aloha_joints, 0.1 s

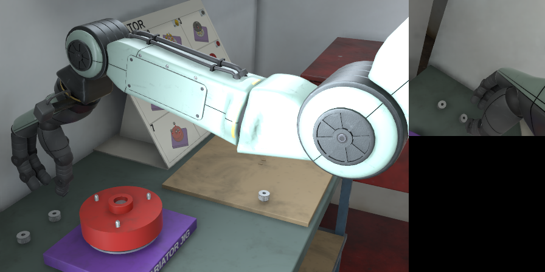R joints 3 30 71 0 -64 0, 777 -11 878, -1 0 -100, 100 -5 -1, 31, tips 20 31 149, 31 82 150, 8 80 150, -13 48 80. Torso joints 703. Camera 238 451 1278, 44 -79 -43, -88 -48 0
[0.044, 0.518, 1.238, -0.001, -1.122, 0.005, 0.27, 0.020, 0.031, 0.149, 0.031, 0.082, 0.150, 0.008, 0.080, 0.150, -0.013, 0.048, 0.080, 0.703]

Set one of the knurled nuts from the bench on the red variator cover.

[0.038, 0.508, 1.173, -0.022, -1.035, 0.035, 0.22, 0.020, 0.035, 0.148, 0.030, 0.078, 0.150, 0.008, 0.079, 0.149, -0.013, 0.048, 0.079, 0.704]
